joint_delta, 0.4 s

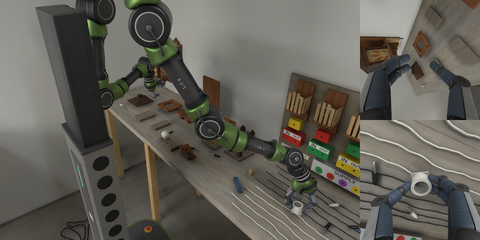R joints 37 22 48 -29 -37 -134, 496 -576 852, 0 1 -100, -43 90 0, 31, tips 0 -24 145, 12 24 146, -12 25 147. L joints 19 -15 122 -2 -98 15, 443 378 1054, 62 42 -66, -54 -38 -75, 40, tips 0 29 146, 12 -28 146, -12 -28 147. Torso joints 824. Base. Camera -332 -938 1711, 50 71 -50, 81 -59 -3

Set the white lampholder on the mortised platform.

R414397695536410459485t500519493i500484495m500482494 L500500500500500500501t500500500i500500500m500501500 B500500500
